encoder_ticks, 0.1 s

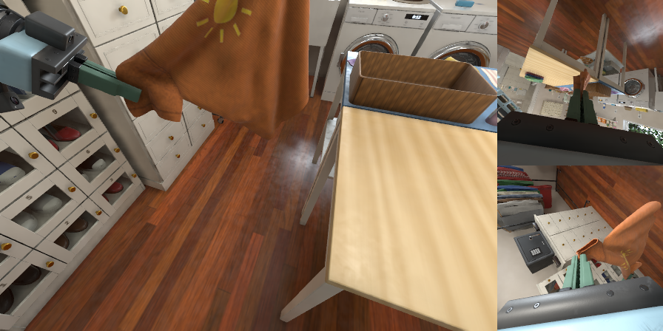R joints 159 14 -60 62 81 -91 113, 604 -56 1306, 69 38 -62, -54 -31 -78, 3. L joints 136 64 -82 106 -49 60 -37, 524 187 1017, 18 -80 -58, 98 22 -1, 3. Torso joints 273. Base. Camera 232 1 1172, 67 1 -75, 2 -100 0
3859,2209,1368,2752,2974,1012,3337,3,3599,2772,1119,3257,1492,2732,1629,3,273,0,0,2048

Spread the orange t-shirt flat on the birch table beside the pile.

3859,2209,1368,2753,2974,1012,3336,0,3600,2773,1119,3257,1492,2731,1630,2,273,0,0,2048
